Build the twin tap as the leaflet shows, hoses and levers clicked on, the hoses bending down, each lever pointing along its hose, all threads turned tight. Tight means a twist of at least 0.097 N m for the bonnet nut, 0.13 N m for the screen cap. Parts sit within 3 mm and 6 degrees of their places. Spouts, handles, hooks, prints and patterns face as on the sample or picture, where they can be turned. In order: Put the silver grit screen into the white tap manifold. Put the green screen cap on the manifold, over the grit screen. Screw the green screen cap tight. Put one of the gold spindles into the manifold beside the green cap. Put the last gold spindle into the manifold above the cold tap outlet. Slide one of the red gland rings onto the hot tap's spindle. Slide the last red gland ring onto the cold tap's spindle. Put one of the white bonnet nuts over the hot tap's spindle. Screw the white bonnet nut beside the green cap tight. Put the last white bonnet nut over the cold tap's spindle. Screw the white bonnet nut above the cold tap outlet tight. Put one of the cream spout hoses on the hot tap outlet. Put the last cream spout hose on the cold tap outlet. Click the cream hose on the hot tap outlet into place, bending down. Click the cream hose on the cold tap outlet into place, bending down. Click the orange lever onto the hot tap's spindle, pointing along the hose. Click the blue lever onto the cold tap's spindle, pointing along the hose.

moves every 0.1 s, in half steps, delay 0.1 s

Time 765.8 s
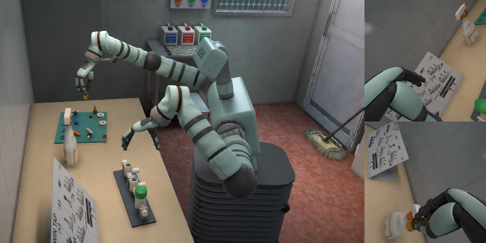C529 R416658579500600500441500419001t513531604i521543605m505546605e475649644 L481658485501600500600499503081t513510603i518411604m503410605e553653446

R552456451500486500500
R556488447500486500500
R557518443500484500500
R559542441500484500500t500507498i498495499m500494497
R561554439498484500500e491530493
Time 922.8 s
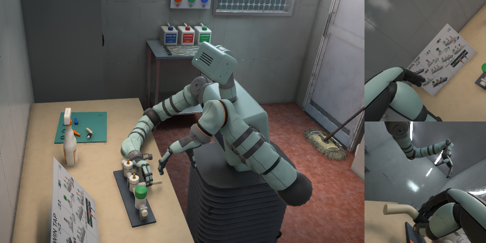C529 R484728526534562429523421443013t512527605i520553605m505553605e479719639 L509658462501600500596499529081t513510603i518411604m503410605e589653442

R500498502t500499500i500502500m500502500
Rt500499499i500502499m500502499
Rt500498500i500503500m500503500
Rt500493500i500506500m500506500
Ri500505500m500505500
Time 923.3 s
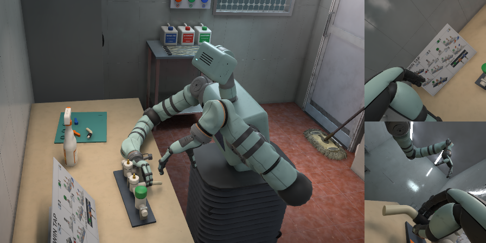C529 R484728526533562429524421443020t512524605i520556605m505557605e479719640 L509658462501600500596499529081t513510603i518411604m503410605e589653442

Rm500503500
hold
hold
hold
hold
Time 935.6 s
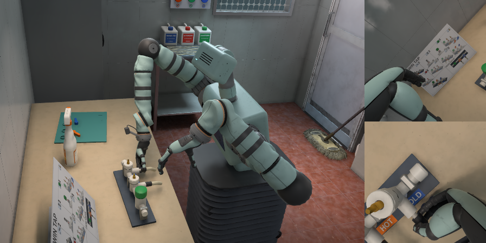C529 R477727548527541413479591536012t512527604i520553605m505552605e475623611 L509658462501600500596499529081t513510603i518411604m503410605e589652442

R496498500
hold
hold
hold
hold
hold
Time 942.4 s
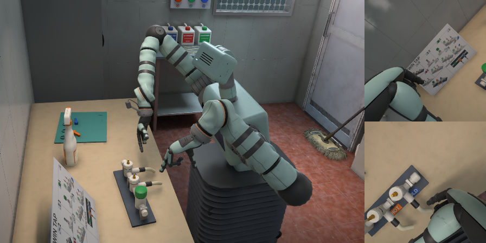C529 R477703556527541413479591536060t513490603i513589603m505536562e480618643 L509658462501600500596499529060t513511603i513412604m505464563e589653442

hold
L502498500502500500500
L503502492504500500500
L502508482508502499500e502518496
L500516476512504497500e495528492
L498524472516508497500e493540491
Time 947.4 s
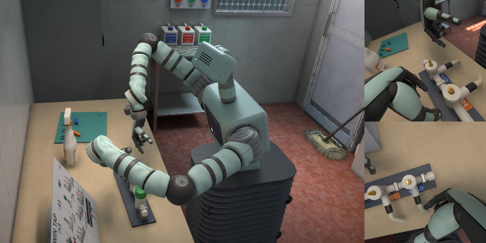C529 R479702550561554442454584529043t513500606i513575606m505536561e472626636 L461712515544590500536483408022t513484605i513436606m505464562e514680463

R508496475507444513500t500509500i500492500 L510546503t500497500i500506500
R508496475505444516500t500510500 L510536505t500496500i500504500
R510496475503444516500t500509500i500490500 L512524505t500497499i500504499
R512496477503444516500t500508500i500495500 L512514505t500489497i501512497m500500498
R512498477501444516500t500507500i500495500e500508452 L508506503t500498499i500503499m500499500
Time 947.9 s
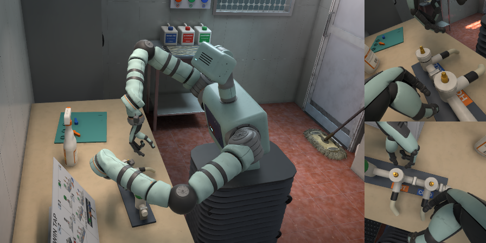C529 R481703545573566484434575502027t513512605i513567606m505536562e470629622 L463724516544590500536483408009t513476605i513446605m505464562e516687462

R510500477499444516500t500502500i500495500 L506500503t500494498i501506498m500500499
R510500477497444516500t500500499i500498499 Lt500504501i499494501m500500501
R512500477495444514500t500506499i500493499m500500499
R514500477493444515500t499502500i499499500m500501500
R514502479493444515500t500505499i500496499m500500499
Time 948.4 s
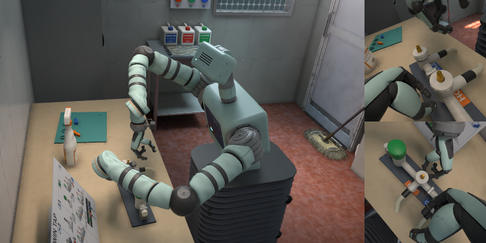C529 R483703539561576521432564464018t513518604i513560605m505536562e470632610 L464726516544590500536483408004t513473604i513449604m505464562e517688462

R514502481491444515500t500499500i500502500m500500501
R514500481489446513500t500499500
R514500481489446513500
R514502481487444511500
R515502483487444509500
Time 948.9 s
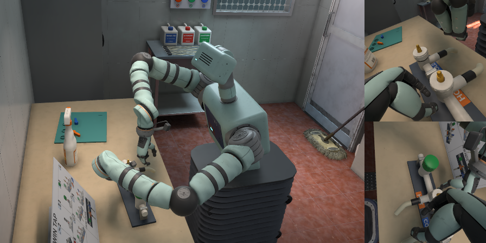C529 R486705533533586540454552428016t513519604i513560605m505537563e469637604 L464726516544590500536483408007t513475604i513447605m505464562e517688462

R513502483485444509500
R513502483485444507500
R513502485484446505500
R513504485484448503500
R513508487484450501500
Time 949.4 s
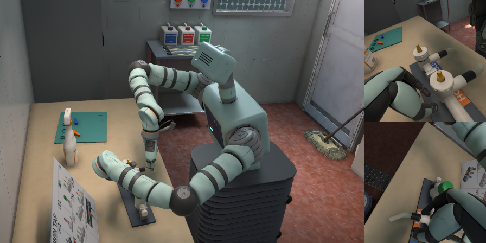C529 R488706528504593538496538407016t513519604i513560605m505537563e466646603 L464726516544590500536483408007t513475604i513447605m505464562e517688462

R509514489486458499500
R507522491490464499500
R507528493492474501500
R506530497494482501500
R504528500
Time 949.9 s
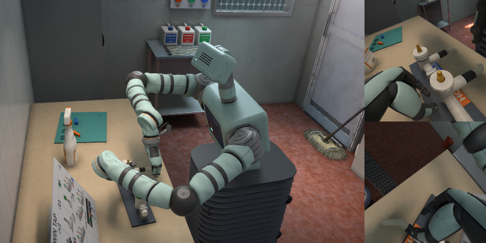C529 R490712524491596526531527409016t513519604i513560605m505537563e464658603 L464726516544590500536483408007t513475604i513447605m505464562e517688462

R502526502
R500520502500500500500
R500512502
hold
hold
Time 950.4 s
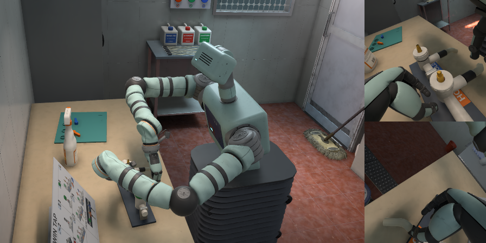C529 R490719523491596525535526410016t513519604i513560605m505537563e463663602 L464726516544590500536483408007t513475604i513447605m505464562e517688462

hold
R501502506496500498500 L504498504
R499506508490500497500 L506498505
R497514510488498497500 L509496507
R495522514488498495500 L509496509
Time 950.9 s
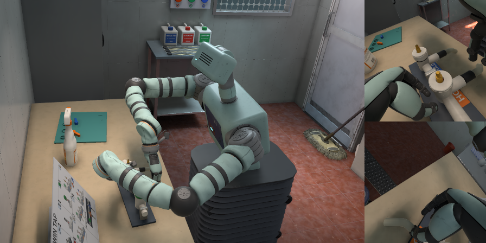C529 R490720524492597521536523409016t513519604i513560605m505537563e463666605 L465726517544590500536483408007t513475604i513447605m505464562e517688462

R497524512492500497500 L509498507
R499522508 L508498505
R502516504
R502510502
hold
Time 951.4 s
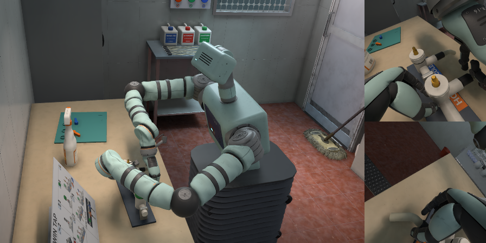C529 R489726526494599515536516408016t513519604i513560605m505537563e462672610 L466726518544590500536483408007t513475604i513447605m505464562e518688461

hold
Rt500503500i499499500
Rt500505500i499497500
hold
Rt500504500i500496500
Rt500503500i500496500
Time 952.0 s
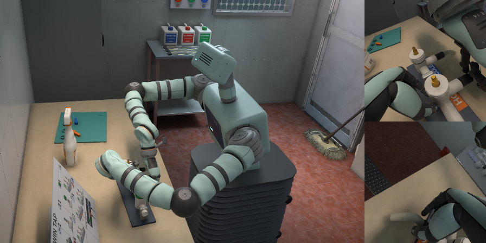C529 R489727526494599515536517408011t513523604i512558605m505537563e462673610 L466726518544590500536483408007t513475604i513447605m505464562e518688461

Rt500503500i500496500
Rt500504500i501496500
Rt500502500i501496500
Rt500499500i501496500
Rt500498500i500496500
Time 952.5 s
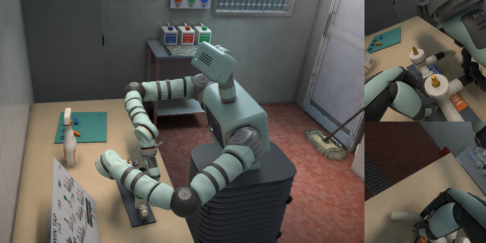C529 R489727526494599515536517408005t513527605i513552605m505537563e462673610 L466726518544590500536483408007t513475604i513447605m505464562e518688461

Rt500501500i500499500
Rt500507498i500497499m500500499
Rt501513496i501492497m500500497
Rt501515495i502488495
Rm500500497
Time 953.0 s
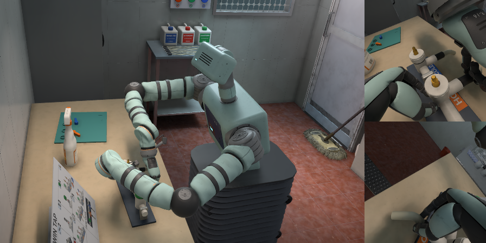C529 R489727526494599515536517408003t513527604i513550605m505537562e462673609 L466726518544590500536483408007t513475604i513447605m505464562e518688461

Rt501513496m500500497
hold
Rm500500497
hold
R502498502498500500500
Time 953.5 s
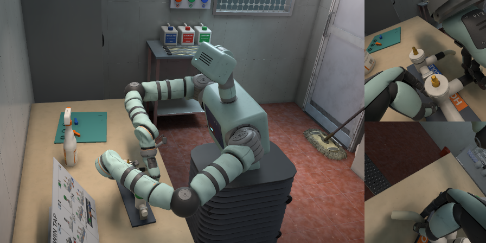C529 R489727526494599515536517408003t513528604i514549605m506537557e462673610 L466726518544590500536483408007t513475604i513447605m505464562e518688461

R502496504494500499500m500500498
R500496504490500497500
R500496504483500493500
R501496506475500490500m500501498
R501498506471500488500
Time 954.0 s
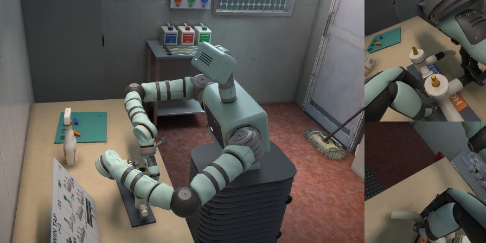C529 R489727526498600505537506407003t513528604i514549605m506537555e461676614 L466726518544590500536483408007t513475604i513447605m505464562e518688461

R499498506471500488500
R501498506471500488500
R501498506469500489500
R501498506469500489500
R500500504469500489500
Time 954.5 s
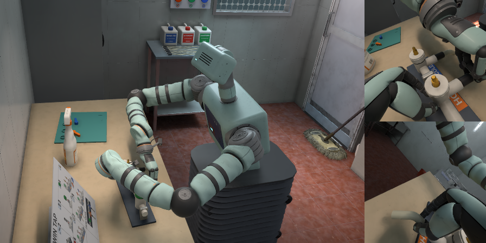C529 R489727526509597477536475410003t513528604i514549605m506538553e463690627 L466726518544590500536483408007t513475604i513447605m505464562e518688461

R500500504471500488500
R500498504473500488500
R502498504479500492500
R502498504488500495500
R502498502494500499500
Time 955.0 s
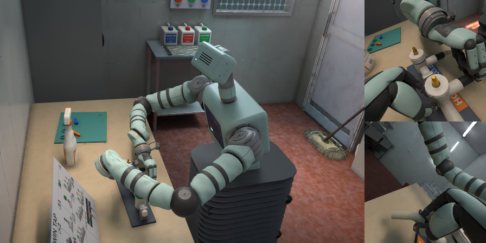C529 R489727527518587455532452419003t513528604i514549605m506538553e468703637 L466726518544590500536483408007t513475604i513447605m505464562e518688461

hold
hold
hold
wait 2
R504496500
hold
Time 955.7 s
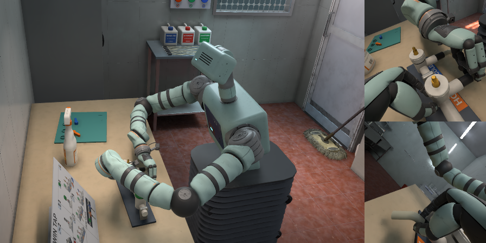C529 R488727527518587453532450419003t513528604i514549605m506538553e469704637 L466726518544590500536483408007t513475604i513447605m505464562e518688461

hold
R504496500504500502500
R504496500508500503500e487478491
R504496500510500503500
R502496500508500503500
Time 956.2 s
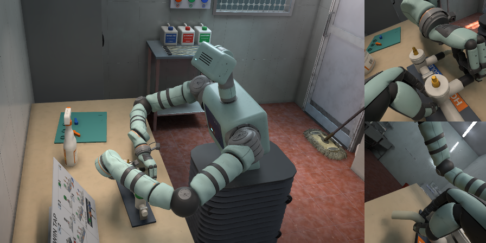C529 R489727527517588456533453418003t513528604i514549605m506538553e468702636 L466726518544590500536483408007t513475604i513447605m505464562e518688461

R502496500
R502496500502500502500
hold
hold
R502496500t502516495i502487495 L502496502
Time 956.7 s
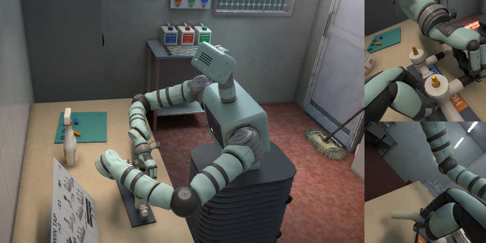C529 R489727526515590460533457416003t513528604i514549605m506538553e466699635 L466726518544590500536483408007t513475604i513447605m505464562e518688461

R500496500t502519493i503484493 L504496502
R498496498i503483493 L506496503
R496496496502500500500
R496496498 L506498501
R498498498 Lt501497500i501502500
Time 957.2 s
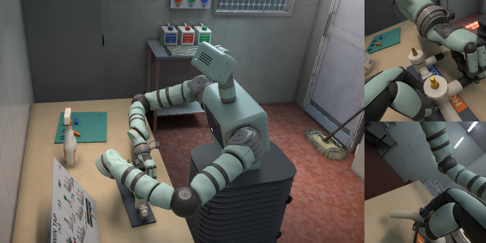C529 R488727526516591461533458416003t514528604i515549605m506538553e466699634 L467725518544590500536483408007t512475604i513447605m505464562e518688461

R498498498 Lt501493498i501506498m500500498
Lt502489497i502511497m500500497
R498496498
Lt503490497i502510497m500500497
Lt503492498i501508497
R498496498 L506498501t503494499i501507498m500500497
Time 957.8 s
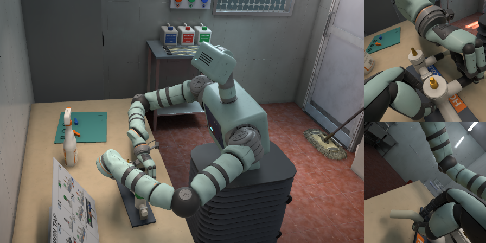C529 R488727526516591461533458416003t515528604i515549605m506538553e466699634 L467726518543590500536483408004t512472603i513449605m505463558e518688461

R496496496 L508498503t503495499i501505499
R494496497 L508498503t503496499i501504499m500500497
R494496497 L508498503t503497499i501503499
Lt503498500i500502500m500499499
Rt498520492 Lt503499500i500502500m500500501
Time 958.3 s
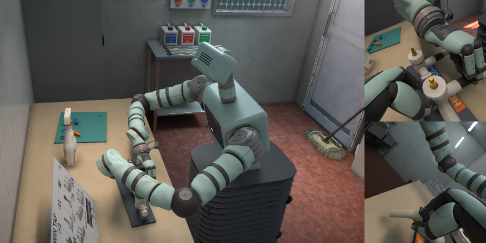C529 R487727526516591461534458416003t517528604i515549605m506538553e466699634 L467725518543590500537483409005t511473604i513448605m505463555e518688461

Lt503497500i500503499
Lt503498500
R494496499 Lt503499500i500501499m500500502
R494496497502502502500 L510498505t503500500i500501500m500500502
R492496497504502504500 Lt503498500i500502500m500500502
R492496497506500503500 L513498507t502495499i501506499m500500501
R490496495506500503500 Lt502494498i501507498m500499498
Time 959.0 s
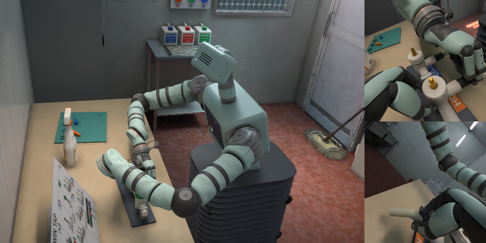C529 R487727526515592463534460415003t517528604i516549605m506538553e466698633 L467725518543590500537482409006t511473604i513447605m506463558e518688460

Lt502496499i501505499m500500498
Lt503498500i501504499m500500498
Li501503499
Lt503498500m500500501
R494496497 Lt502499500i501502500
R496496498 L510498505t501500500i500501500m500500501
R498496498 L506498503t500501500i500499500m500500499
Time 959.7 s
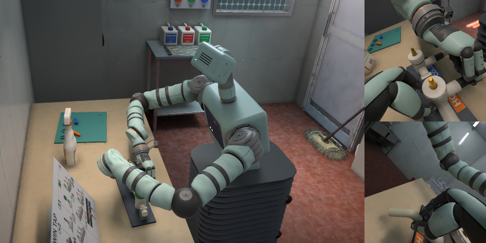C529 R487727526515593465535462414003t518528604i516548605m506538553e465696632 L467725518543590500537482409006t510473604i513447605m506463556e519688460

R502496500 L502500504t500502500
R504496500 L500500502i500499500
R504496500 L496498498
R506496499t500520492 L494498497
Lt501501500m500500502
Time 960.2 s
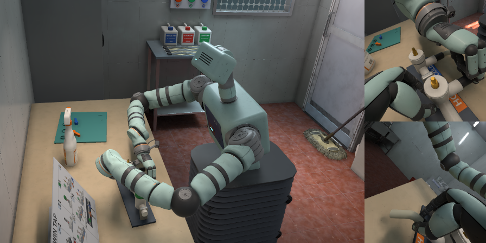C529 R487727526514593465534463414003t515527604i515548605m506538553e465696633 L466726518544590500536483408008t510475604i513446605m506463555e518688461

R504496500 Lt502501500i500499500
hold
Lm500500502
Rt501515495i501488495
Rt500505499i500496499 Lm500500502
Rt500499500i500501500
Rt500499500i500501500 Lm499500502
Rt500499500i500502500
Rt500499500i500502500 Lm500500502
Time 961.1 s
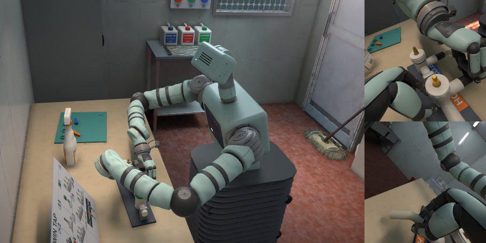C529 R488727526514593465534463414006t515525605i515550605m506538553e465696633 L466726518544590500536483408009t512476604i513445605m505464560e518688461

Rt500495499i500506500m500500501 Lm500500502
Rt499495499i499506500m500499504
Ri499505501m500498506
Rt499499500i499503500m500499506
Ri499502500m500500505
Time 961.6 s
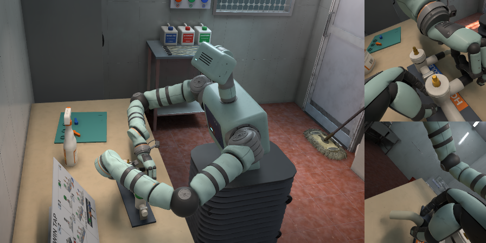C529 R488727526514593465534463414014t514520604i514557605m506536558e465696633 L466726518544590500536483408009t512476604i513445605m505464562e518688461

hold
Rt499500500
Rm500500501
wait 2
R502492504 L498496500
R501486506 L492496499
R499472508 L484498501
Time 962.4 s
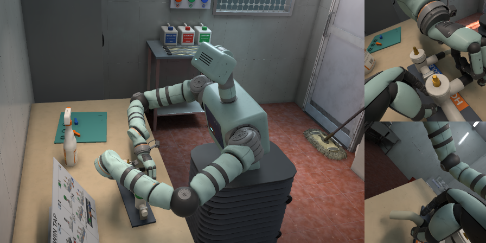C529 R488726526514593465534462414015t513520604i513558605m506536562e465696633 L466726518544590500536483408009t512476604i513445605m505464562e517688461

R499456510 L481498508
R499442512502500502500 L476496522t501497500i500503500
R497432514 L475496534t501500500i500501500
R496436520508500503500 L476496548t501497500i501503500
R494450529514500505500i500501500 L477496558t501492498i501508498m500500498
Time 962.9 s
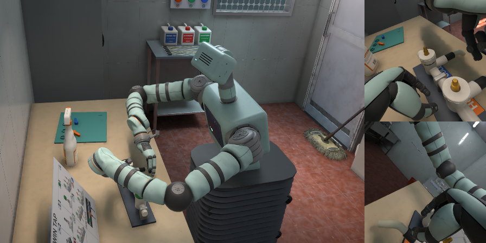C529 R486714529513593466534464413015t513520604i513558605m506536562e462687635 L460726522544590500536483408007t513475604i513446605m505464562e512688467

R491468539521500508500 L481496558t500499500i500501500m500500501
R486484549527500512500t500499500 L488498553t499502501i499498501m500500501
R486494553531500511500 L496496543500498502500t499504501i499496501
R488502549529500510500 L501496532
R491516539523498508500 L506498518
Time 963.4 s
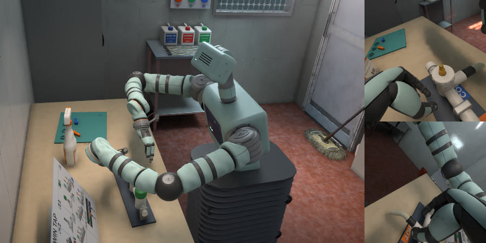C529 R483707541505599486536486408016t513519604i513559605m506536562e461671639 L455726536544590500536482409005t513474604i513447605m505464562e505688477

R494528527517498507500 L509498507
R497536514510500505500
R500536504
R502528502
R502518502
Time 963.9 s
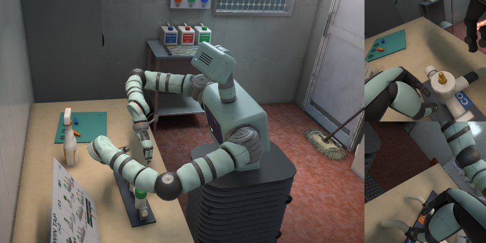C529 R481715548500600500537500407016t513519604i513559605m506536562e461671641 L455726538543590501537483409007t512474604i513447605m505464562e505688478

hold
hold
hold
R500502500496500498500 L504496502
R498508502490500495500 L508496503
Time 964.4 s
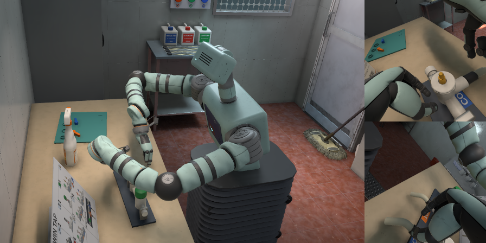C529 R481718548500600500537500407016t513519604i513559605m506536562e461672641 L455726538543590501537483409007t512474604i513447605m505464562e505688478

R498516504485500493500 L510496503
R500524504483500493500 L512496503500502500500
R502526500488500495500 L510498503
R502524498494500499500 L508498501
R502520498 L506496499
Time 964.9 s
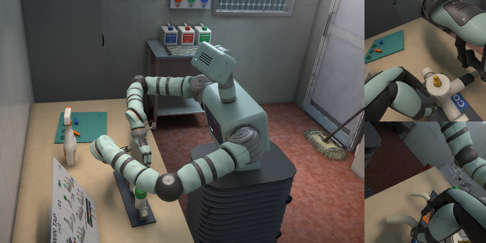C529 R480724548505599488537487408016t513519604i513559605m506536562e463681646 L457726539543590500536483408007t512474604i513447605m505464562e506689477

R504512498 L504496500
hold
hold
Rt500502500i500498500
Rt500504500i500496500
hold
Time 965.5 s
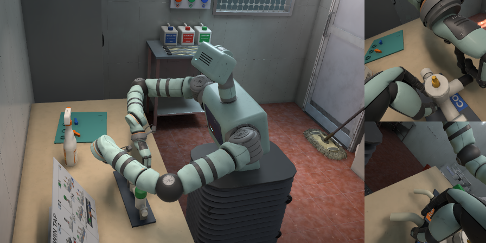C529 R480727547505599487537486408015t513519604i513559605m506536562e464684646 L458726539544590500536483408007t512474604i513447605m505464562e506689477

Rt500503500i500496500
Rt500503500i500496500
Rt500503500i500496500
Rt500503500i500496500
Rt500503500i500496500
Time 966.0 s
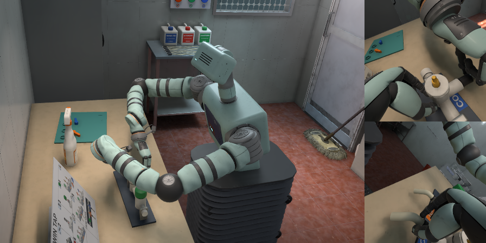C529 R480727547505599487537486408007t513524604i513553605m506536562e464684646 L458726539544590500536483408007t512474604i513447605m505464562e506689477

Rt499499500i500496500
hold
Rt500505499i500496499
Rt501511497i501492497m500500498
Rt502515495i502489495m500500497
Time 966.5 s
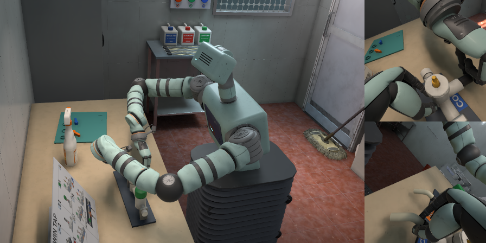C529 R480727547505599487537486408005t512524604i513549605m506536562e464684646 L458726539544590500536483408007t512474604i513447605m505464562e506689477

Rt502513496
Rt501513496i502488495m500500497
hold
Ri502488496m500500497
R502498500498500498500
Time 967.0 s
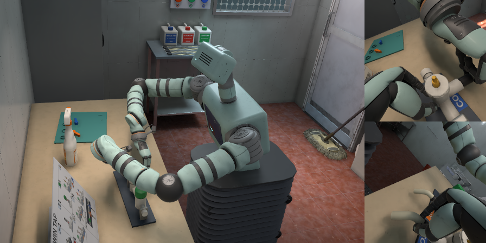C529 R480727547505599487537486408003t513527604i513549605m506537558e464684646 L458726539544590500536483408007t512474604i513447605m505464562e506689477

R502498500494500497500
R500496502488500497500m500500498
R502496504479500492500
R502498504471500488500
R500500504467500487500m500501498
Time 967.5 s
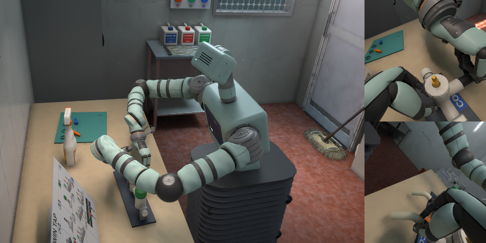C529 R480727548509597478536476410003t513527604i513549605m506537555e466688650 L458726539543590500536483408007t512474604i513447605m505464562e506689477

R500500504469500489500
R500500502475502492500
R502498502483502493500
hold
R502498500
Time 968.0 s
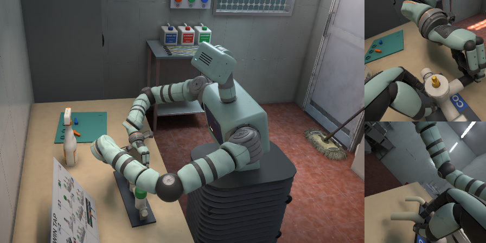C529 R480727548518587455532451419003t513527604i513549605m506538553e474701657 L458726539543590500536483408007t512474604i513447605m505464562e506689477

hold
hold
R502496498t502515495i502486494
R500496498502500502500t503519493i504482492 L504496502
R498496498 L506496501
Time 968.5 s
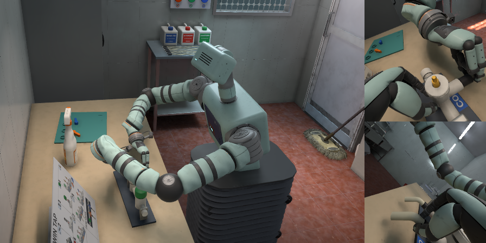C529 R480727548518587454532451419003t513527604i513548605m506538553e474701657 L458726539544590500536483408007t512474604i513447605m505464562e506689477

R496498496504500502500 L506498501
R496498496504500502500 L506498501
R496498496504500502500 Lt501500500
L504498500
Lt503500500
